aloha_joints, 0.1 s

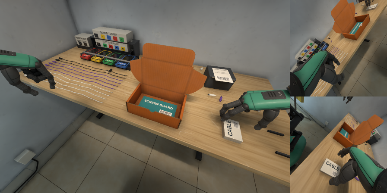R joints 110 99 -95 120 118 -66 -52, 404 -320 869, 0 1 -100, 39 92 1, 86, tips 15 -4 124, 24 97 126, 6 97 125, -10 40 66, -21 39 59. L joints 37 58 10 113 88 -98 -21, 468 329 959, 0 -1 -100, -67 74 -1, 18, tips 15 -24 124, 15 -71 126, 6 -43 74, -10 -41 66, -22 -39 60. Torso joints 156. Base. Head 0 31. Camera 194 0 1197, 71 0 -71, 0 -100 0
[0.649, 1.019, 0.183, 1.966, 1.542, -1.713, -0.362, 0.19, 0.015, -0.024, 0.124, 0.015, -0.071, 0.126, 0.006, -0.043, 0.074, -0.010, -0.041, 0.066, -0.022, -0.039, 0.060, 1.913, 1.737, -1.663, 2.101, 2.066, -1.146, -0.907, 0.89, 0.015, -0.004, 0.124, 0.024, 0.097, 0.126, 0.006, 0.097, 0.125, -0.010, 0.040, 0.066, -0.021, 0.039, 0.059, 0.156, 0.000, 0.000, 0.000, 0.002, 0.541]

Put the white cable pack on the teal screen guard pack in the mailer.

[0.649, 1.019, 0.183, 1.966, 1.542, -1.712, -0.362, 0.19, 0.015, -0.024, 0.124, 0.015, -0.070, 0.126, 0.006, -0.043, 0.074, -0.010, -0.041, 0.065, -0.021, -0.039, 0.060, 1.904, 1.736, -1.672, 2.102, 2.059, -1.132, -0.913, 0.89, 0.015, -0.003, 0.124, 0.024, 0.097, 0.126, 0.006, 0.096, 0.125, -0.010, 0.040, 0.065, -0.021, 0.039, 0.059, 0.156, 0.000, 0.000, 0.000, 0.002, 0.542]
